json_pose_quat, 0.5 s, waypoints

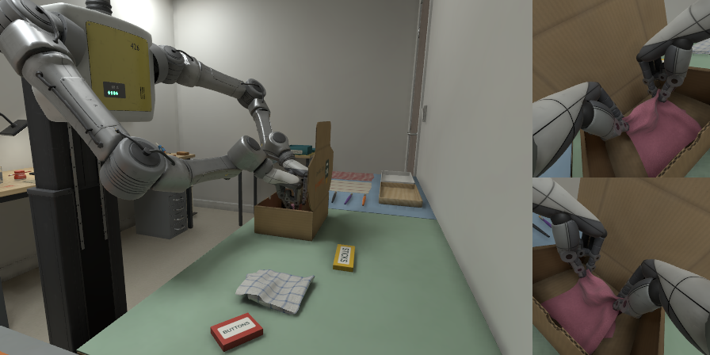R 575 184 64, 10 20 -98, 96 24 15, 0, tips 18 45 135, 18 61 137, 7 49 68, -11 47 60. L 577 284 66, 10 -21 -97, -96 25 -15, 0, tips 18 -47 134, 17 -61 137, 7 -48 68, -11 -47 60. Base. Camera 828 -715 344, -35 92 -19, 94 35 0
{"right": {"position": [0.575, 0.184, 0.064], "rotation": [0.020, -0.606, -0.787, -0.110], "gripper": 0.000, "thumb": [0.018, 0.045, 0.135], "index": [0.018, 0.061, 0.137], "middle": [0.007, 0.049, 0.068], "ring": [-0.011, 0.047, 0.060]}, "left": {"position": [0.577, 0.284, 0.066], "rotation": [0.022, 0.602, -0.790, 0.113], "gripper": 0.000, "thumb": [0.018, -0.047, 0.134], "index": [0.017, -0.061, 0.137], "middle": [0.007, -0.048, 0.068], "ring": [-0.011, -0.047, 0.060]}, "base": [0.000, 0.000, 0.000]}

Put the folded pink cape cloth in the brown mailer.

{"right": {"position": [0.604, 0.184, 0.033], "rotation": [-0.088, -0.585, -0.782, -0.194], "thumb": [0.024, 0.089, 0.107], "index": [0.027, 0.013, 0.106], "middle": [0.007, 0.048, 0.068]}, "left": {"position": [0.605, 0.284, 0.034], "rotation": [-0.089, 0.582, -0.784, 0.197], "thumb": [0.024, -0.089, 0.108], "index": [0.028, -0.011, 0.106], "middle": [0.007, -0.048, 0.067]}}
